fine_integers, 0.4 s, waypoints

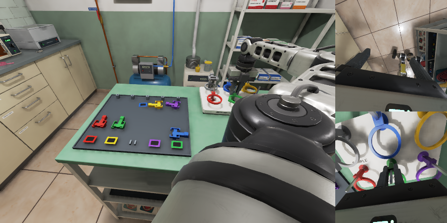R 145 -715 933, 0 1 -100, -87 -49 -1, 15. L 420 358 1069, 0 0 -100, 0 -100 0, 110. Base. Head -55 40. Camera 89 -70 1280, 44 -63 -64, -82 -57 0
14454,-71477,93345,-27071,15747,20,1495,42012,35822,106863,31402,-1,15,11000,0,0,0,-9585,6953

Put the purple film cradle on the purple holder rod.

14443,-71473,93632,-27134,15778,87,3595,42018,35808,106868,31406,-9,17,11000,6,7,3,-9581,6953
